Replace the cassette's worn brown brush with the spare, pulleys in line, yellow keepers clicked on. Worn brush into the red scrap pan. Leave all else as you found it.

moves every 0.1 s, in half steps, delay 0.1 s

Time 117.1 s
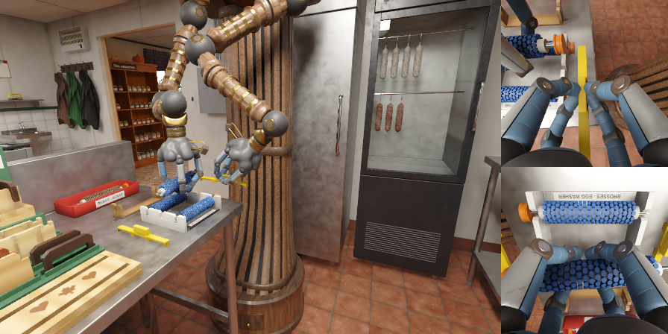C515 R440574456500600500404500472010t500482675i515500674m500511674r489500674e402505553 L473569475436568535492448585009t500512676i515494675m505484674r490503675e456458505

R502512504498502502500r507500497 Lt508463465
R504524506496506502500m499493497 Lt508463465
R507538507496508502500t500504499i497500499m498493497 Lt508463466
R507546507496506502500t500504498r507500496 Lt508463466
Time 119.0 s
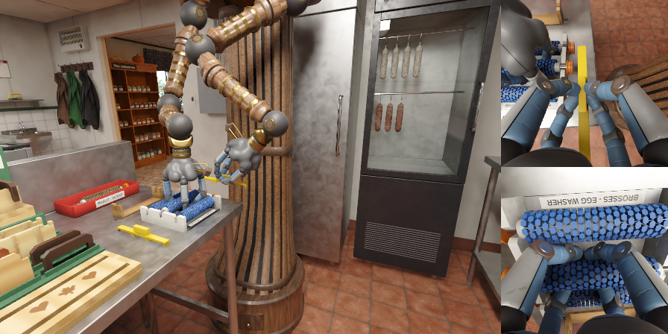C515 R441592457498600498403498477011t500482676i514499674m499513676r487501675e407508556 L473569475436568535492448585009t500512676i515494675m505484674r490503675e456458505

R500490502502496500500t500500499i501500500m500500499r500499499 Lt508463466
R500488502502496500500t500496500i504500500m500503499r496500499 Lt508463466
R500486502502496498500t500486502i516501503m500517502r483500502 Lt508463466
R500486502t500490502i510501503m501514502r488500503 Lt508463466
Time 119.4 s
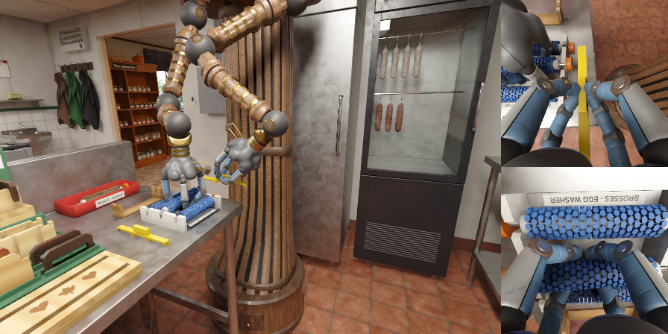C515 R441590457499600499404499473015t500480676i516499674m499514675r486500674e406507555 L473569475436568535492448585009t500512676i515494675m505484674r490503675e456458505

R500488502t500490502i515501503m501520502r486500503 Lt508463466
R500488502i513501502m501516501r489500502 Lt508463466
R500490502t500491501i518501501m501520501r484499502 Lt508463466
R500492502t500490500i518500501m500520501r487499501 Lt508463466
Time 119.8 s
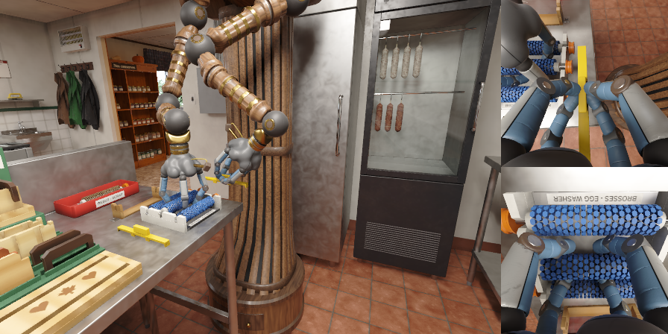C515 R441588457500600500404500472045t500467678i531500678m500532677r471500678e405507555 L473569475436568535492448585009t500512676i515494675m505484674r490503675e456458505

Rt500492500i516500500m499517501 Lt508463466
Ri512499501m498512502r495500500 Lt508463466
Rt500501500m497508502 Lt508463466
Ri507498502m497506503 Lt508463466
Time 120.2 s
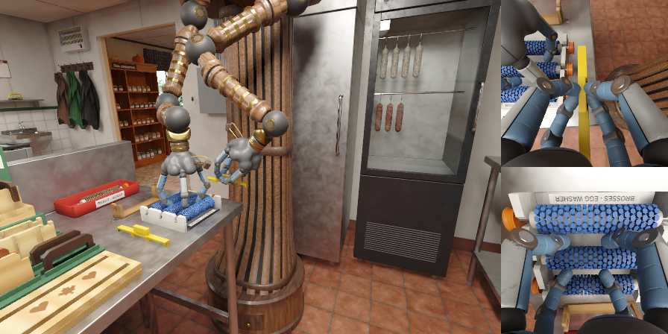C515 R441586457500600499404500472071t500456679i546502677m502547677r457499679e405507555 L473569475436568535492448585009t500512676i515494675m505484674r490503675e456458505

R500504502502500500500i506497502m496504503r499501500 Lt508463466
Ri505497502m496503503r500501500 Lt508463466
Ri504496502m495502502r501501500 Lt508463466
Ri503496502m495501501r502501500 Lt508463466
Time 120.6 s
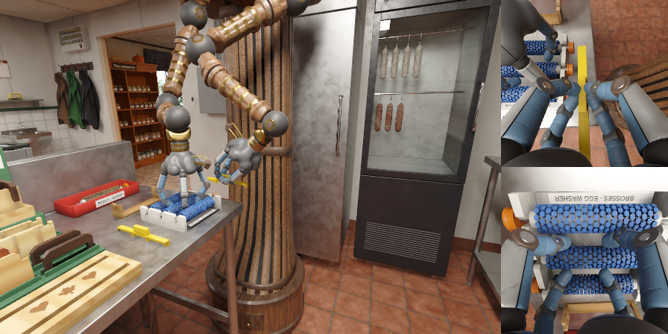C515 R441586457499600499404499472070t500458678i547502678m502547679r456500679e405507555 L473569475436568535492448585009t500512676i515494675m505484674r490503675e456458505

Ri502496502m495501501 Lt508463466
Ri502496502m495500501r502500500 Lt508463466
Ri501496501m495500501r501500500 Lt508463466
Ri501496501m495500501 Lt508463466
